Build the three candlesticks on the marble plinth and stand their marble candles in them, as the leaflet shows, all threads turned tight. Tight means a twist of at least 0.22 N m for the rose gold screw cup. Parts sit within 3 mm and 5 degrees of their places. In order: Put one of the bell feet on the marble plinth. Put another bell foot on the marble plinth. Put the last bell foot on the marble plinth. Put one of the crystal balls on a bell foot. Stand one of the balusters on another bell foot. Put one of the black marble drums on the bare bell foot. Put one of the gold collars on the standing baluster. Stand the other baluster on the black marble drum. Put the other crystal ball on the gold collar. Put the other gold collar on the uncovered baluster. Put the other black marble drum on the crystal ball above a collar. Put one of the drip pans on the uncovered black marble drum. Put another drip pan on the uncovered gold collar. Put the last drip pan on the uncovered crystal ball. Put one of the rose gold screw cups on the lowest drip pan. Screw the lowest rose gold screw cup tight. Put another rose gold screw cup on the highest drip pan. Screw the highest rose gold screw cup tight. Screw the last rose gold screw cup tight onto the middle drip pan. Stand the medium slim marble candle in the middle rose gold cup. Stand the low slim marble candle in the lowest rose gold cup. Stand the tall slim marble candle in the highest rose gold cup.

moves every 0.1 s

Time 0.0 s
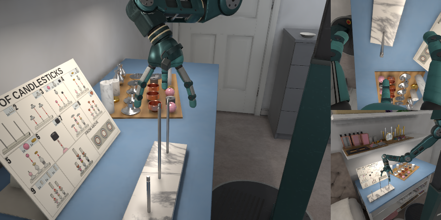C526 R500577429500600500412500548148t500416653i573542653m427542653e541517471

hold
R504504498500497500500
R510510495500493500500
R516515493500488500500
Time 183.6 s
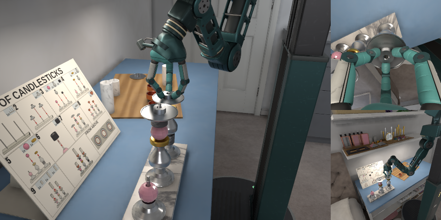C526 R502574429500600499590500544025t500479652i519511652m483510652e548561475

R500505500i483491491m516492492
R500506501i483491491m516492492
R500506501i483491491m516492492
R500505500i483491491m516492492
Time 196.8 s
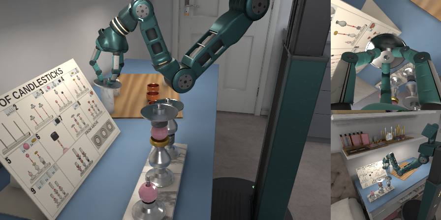C526 R454576459481598493598519500025t500480652i519511652m482510652e512581478

R499498444501488498500
R501498445501488498500
R502498445501488498500
R503499446501488498500
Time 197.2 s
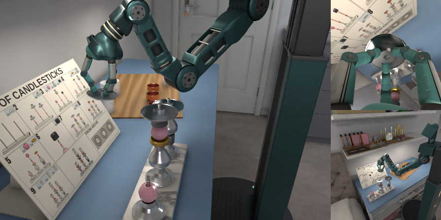C526 R454576436486599493597515518025t500480652i519511652m482510652e512575466

R505498446501489498500
R508498446501489497500
R511498445501489497500
R514498446501489498500
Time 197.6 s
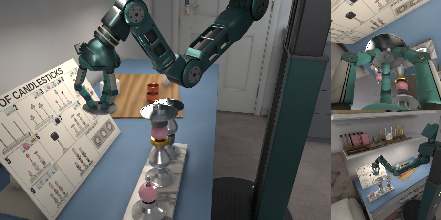C526 R458576413492599494594510534025t500480652i519511652m482510652e514567455

R518498447501489498500t500512495i482490490m516492492
R522498450502489498500
R526498452502489498500
R530499455502489498500
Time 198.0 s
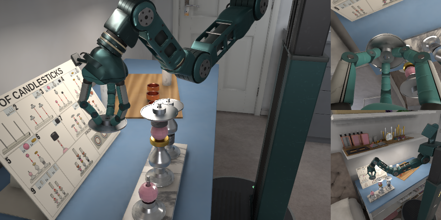C526 R468575392496600496587505549025t500480652i519511652m482510652e519559444

R534501458501490498500
R537505460502490498500
R538510463502490499500
R536520469501491499500
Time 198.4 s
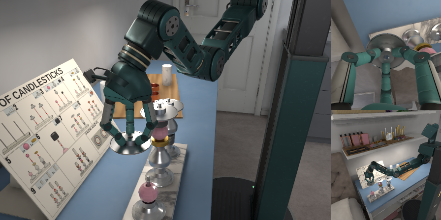C526 R484579375499600499579502561025t500480652i519511652m482510652e527555435

R531528476501492499500
R519530486501495499500
R509526494
R503515499
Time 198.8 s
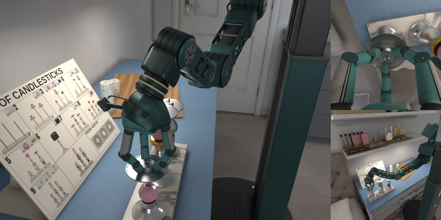C526 R491590370500600500575500566025t500480652i519511652m482510652e533559434

R501505500
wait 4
R500499501
hold
hold
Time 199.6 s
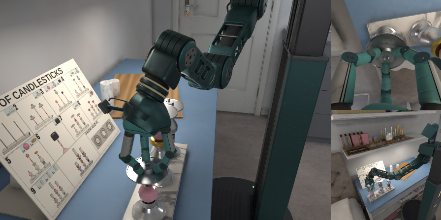C526 R491590370500600500576500566025t500480652i519511652m482510652e533560435

hold
R500501500500499500500
R500503500
R500505500
R500505500
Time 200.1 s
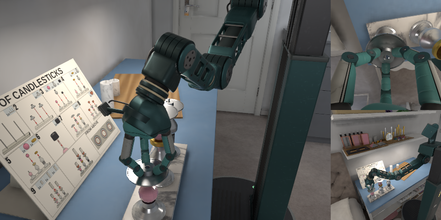C526 R491592370500600500575500566025t500480652i519511652m482510652e533561435

R500506500
R501506500
R501506500
R500505500
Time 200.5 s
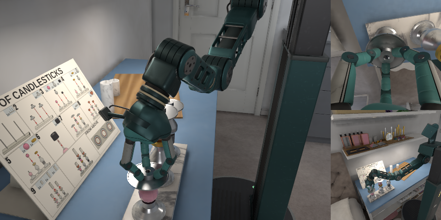C526 R491595370500600500575500566025t500480652i519511652m482510652e534562435

R500505501
R500505501
R500505500
R500505500
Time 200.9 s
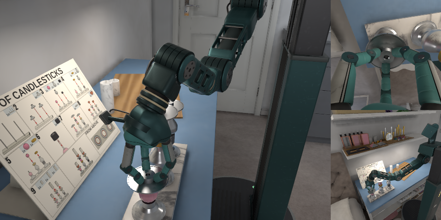C526 R491597370500600500575500566025t500480652i519511652m482510652e534563436

R500505500
R500506500
R500506500
R500506501
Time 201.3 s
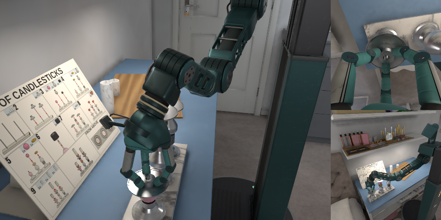C526 R491600370500600500575500566025t500480652i519511652m482510652e534564436

hold
R500501500
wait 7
Rt500508497i489493495m509495496
Rt500501499i498499499m502499499
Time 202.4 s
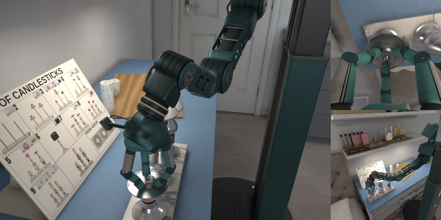C526 R491600370500600500575500566026t500480652i519511652m482510652e534564437

R500499500t500499500i501500500m499500500
R500497500t500498500i501501500m499501500
R500486500t500498500i501501500m499501500
R498476502t500501500i499500500m501500500
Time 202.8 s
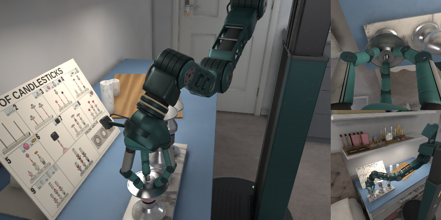C526 R491598370500600500575500566030t500477653i521512652m480511652e534563436

R486474509500502500500t500495500i504502500m496502500
R473480517500503500500t500490500i509505500m491505500
R463487527500505500500t500484500i514508500m486508500
R460494535499507500500t500484500i514508500m485508500
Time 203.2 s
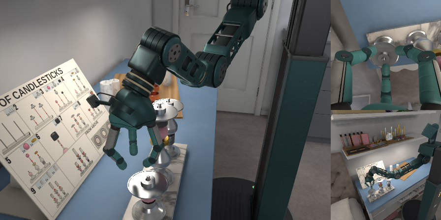C526 R481589376499600500578501563046t500468653i528516652m474515652e528560438

R461498541499508500500i509505500
R467501545499508501500
R474502549499509501500
R479503552499510501500
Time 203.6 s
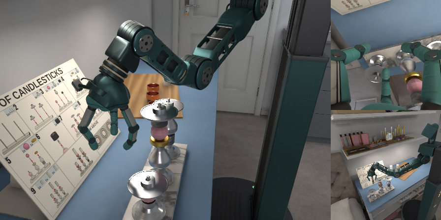C526 R467589395498600498585503553068t500457653i537521652m463521652e521566447

R486502555499511502500
R492503557499511502500
R497503557499512502500
R500503556499512502500
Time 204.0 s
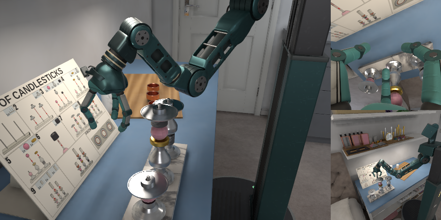C526 R463590418495600496592506538068t500457653i537521652m463521652e520577460

R503503555499513501500
R505504556499513501500
R508504556499514502500
R510504557499514502500
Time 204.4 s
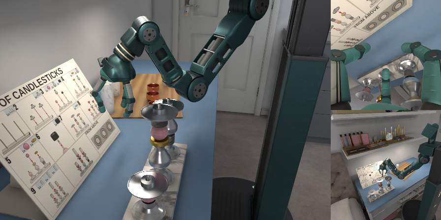C526 R464592442491599494597510520068t500457653i537521652m463521652e522587472

R511504556500515501500
R511505555500515501500
R511505554500516501500
R512506554499516501500
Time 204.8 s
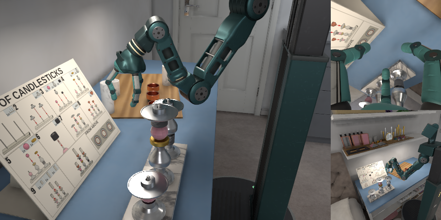C526 R469594465488599495599512498068t500457653i537521652m463521652e526594483

R513506554500517501500
R514507555500517501500
R514508554500517500500
R513510554500517499500
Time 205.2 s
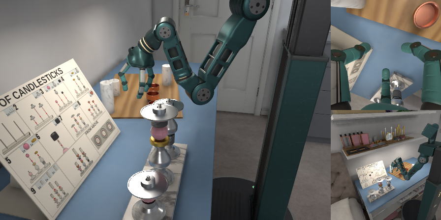C526 R475596488485599497596514474068t500457653i537521652m463521652e532599493

R513511554501517499500
R512511554501518498500
R511510554501518497500
R510509554500518496500
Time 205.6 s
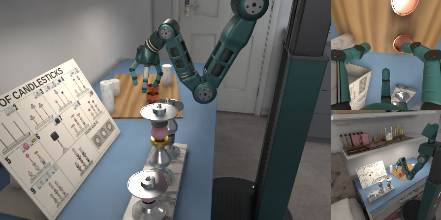C526 R480601511487599501586511450068t500457653i537521652m463521652e537602502

R509507555500518496500
R507506556500518496500
R506505557500518496500
R505505557499518496500
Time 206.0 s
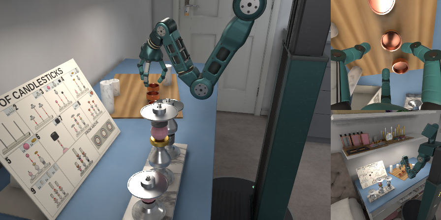C526 R483604535494600502571506429068t500457653i537521652m463521652e536601511

R504509555499517496500
R504514550499515496500
R503518535499511497500
R501519519500506499500
